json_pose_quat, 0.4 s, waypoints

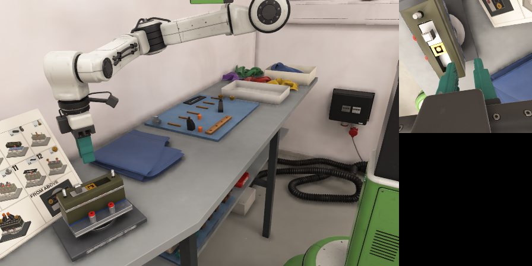R 630 484 1035, 0 -1 -100, 90 -44 0, 26. Base. Camera 36 898 1397, 47 -77 -42, -86 -51 -3
{"arm": {"position": [0.630, 0.484, 1.035], "rotation": [0.004, 0.848, 0.530, -0.005], "gripper": 0.026}, "base": [0.000, 0.000, 0.000]}

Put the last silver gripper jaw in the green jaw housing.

{"arm": {"position": [0.688, 0.342, 1.025], "rotation": [0.006, 0.908, 0.419, -0.004], "gripper": 0.029}}
